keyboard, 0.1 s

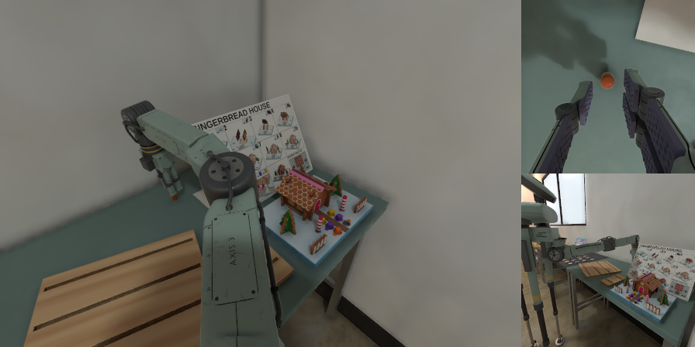R -292 479 612, 7 99 10, 83 0 -56, 32. Base. Camera 539, 0 57 82, 100 0 0

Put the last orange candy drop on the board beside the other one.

> f5 w1
